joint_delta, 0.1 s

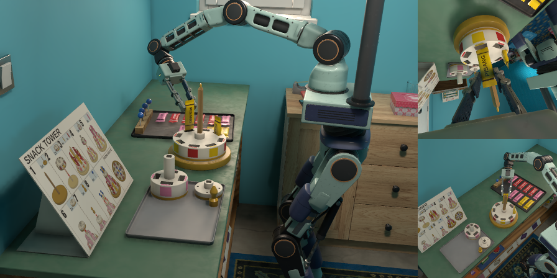R joints 13 71 12 53 21 102 -144, 520 74 939, -59 57 -57, -69 -72 0, 35. Torso joints 398. Base. Camera 26 1716 1518, 22 -90 -39, -97 -25 2

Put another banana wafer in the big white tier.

R498514500488498498499496 B500500500
